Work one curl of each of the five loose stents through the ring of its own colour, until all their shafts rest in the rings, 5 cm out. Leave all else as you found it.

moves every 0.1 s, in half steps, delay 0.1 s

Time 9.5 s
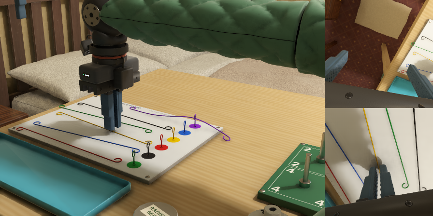C521 R477579430500600500563500578007e577526353 L411532478500600500591500458110e316495395

R499508498
R500506497
R500502497500500500497
L500496497
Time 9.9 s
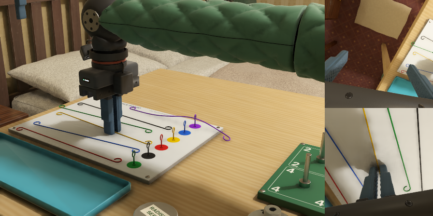C521 R477581430500600500563500578007e577527353 L412532478500600500591500458110e317496395

hold
hold
hold
hold
R502502499
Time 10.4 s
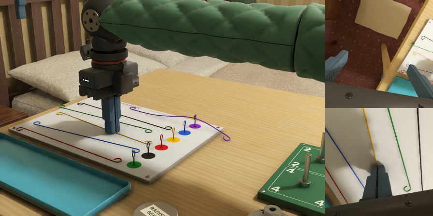C521 R477581430500600500563500578001e577527353 L411533478500600500591500458110e317496395

hold
R502502499500500500496
hold
hold
R503480498509500511500
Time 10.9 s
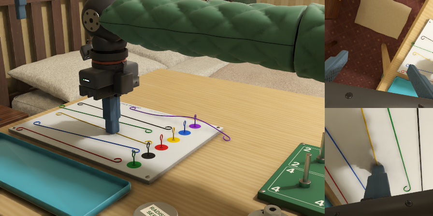C521 R477581430500600500563500578000e577527353 L411533478500600500591500458110e317496395

R505456496519500521500
R509434493525500529500
R507426489526498533500
R509426485526488536500e558532454
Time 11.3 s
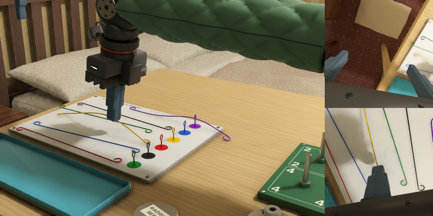C521 R478572430485598512563500578000e585528348 L411533478500600500591500458110e317496395

R508428481527474537500e560538450
R507442474520458532500
R506462469512444521500
R508478465504428512500
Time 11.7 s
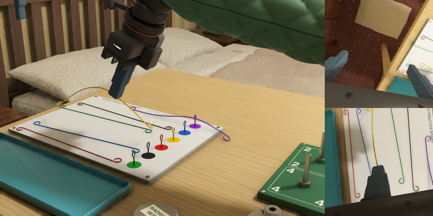C521 R479560426459589520545500589000e597534337 L411533478500600500591500458110e317497395

R511492459501416504500
R519498457500412503500 L500498497
R528498455498410501500e479522519 L499496496
R539498456500410500500e479512519
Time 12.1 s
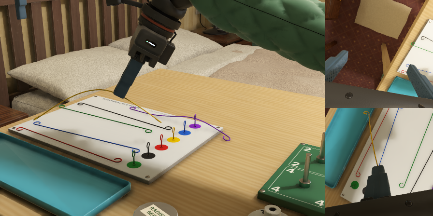C521 R482558418451587495488500599000e598542336 L412533478500600500591500458110e317497395

R545498457499408498500e476508521
R553498461499410498500e481494518
R558502467499410498500e488446514
R560506476500420500500e497408505 Le513510510
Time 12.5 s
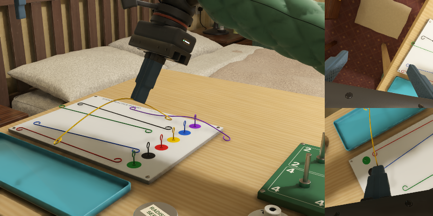C521 R492559410464587467432499573000e595543339 L411533478500600500591500458110e316497395

R553504483500434500500e494400505 L503496498
R543504489502450499500e489420506
R532504492500462497500e486444508
R519504495500480500500e489472506 L500498497
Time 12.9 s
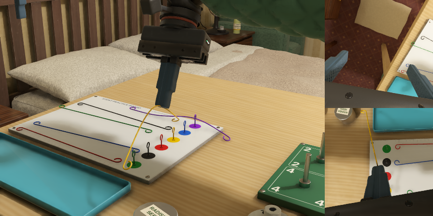C521 R502560408482587455407500537000e596524338 L411532478500600500591500458110e317497395

Re491490507
hold
hold
hold
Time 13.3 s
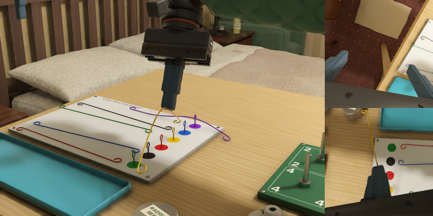C521 R503561408484587454405499531000e595519338 L412532478500600500591500458110e317497395

hold
hold
R499498498
hold
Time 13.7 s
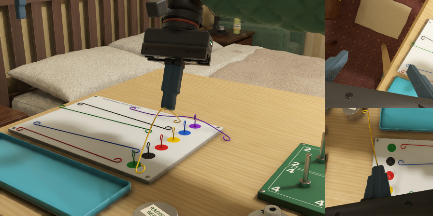C521 R503561407484587454405499531000e595519338 L411533478500600500591500458110e317497395

hold
hold
hold
hold
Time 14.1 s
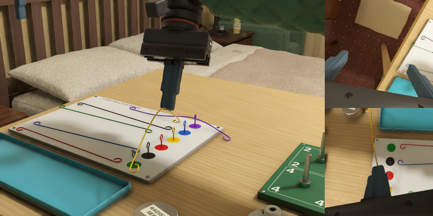C521 R503561408484587454405499531000e595519338 L411533478500600500591500458110e317497395

hold
hold
hold
hold
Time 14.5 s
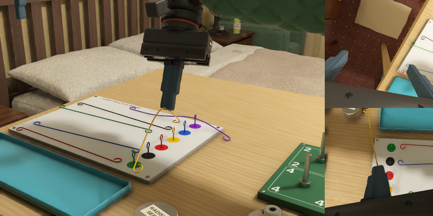C521 R503561408484587454405499531000e595519338 L411533478500600500591500458110e317497395

hold
hold
hold
hold
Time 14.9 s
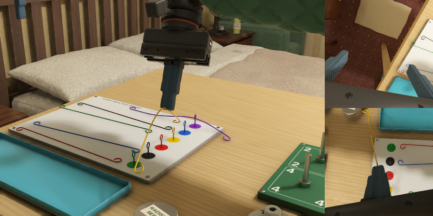C521 R503561408484587454405499531000e595519338 L411533478500600500591500458110e317497395

hold
hold
hold
hold
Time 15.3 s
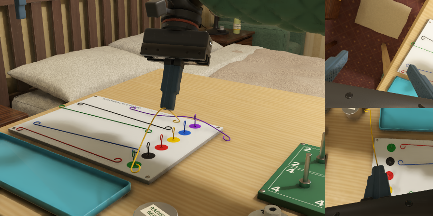C521 R503561408484587454405499531000e595519338 L411533478500600500591500458110e317497395

R500510497502500499500e492494506
R500522497e491480505
R502524496e491490507
R499520496e492506509
